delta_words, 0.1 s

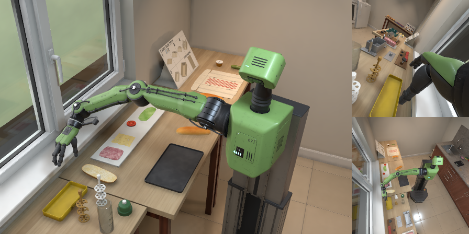R -444 1055 1266, -8 97 -24, -47 -25 -85, 96, tips 15 -9 124, 24 102 125, 6 102 126, -10 40 66. Base. Camera 1281, 1 55 84, 100 -2 0

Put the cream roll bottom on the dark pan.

R right 5 down 5 away 55 tipaway 4 tipleft 1t500500500i500500500m500500500r500500501 B500500500
